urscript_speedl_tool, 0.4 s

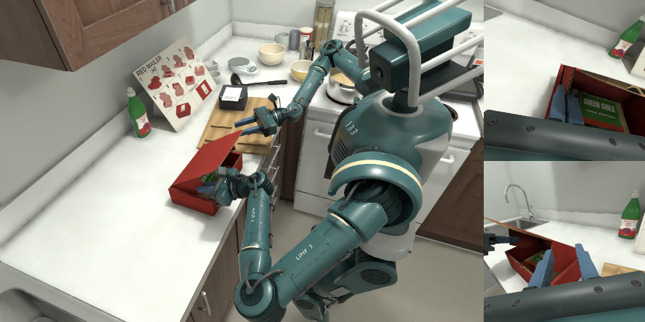R -25 629 836, -94 8 -33, -33 -14 93, 36. L -145 678 601, -85 40 33, 33 -8 94, 2. Base. Camera 788, -2 69 73, 100 3 0

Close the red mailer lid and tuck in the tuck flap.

speedl(in_tool([0.019, -0.004, 0.004, 0.44, 0.32, -0.50]), a=5) # right
rq_move(172) # right
speedl(in_tool([0.000, 0.000, 0.000, 0.00, 0.00, 0.00]), a=5) # left
rq_move(255) # left
set_base([0.000, 0.000, 0.000])
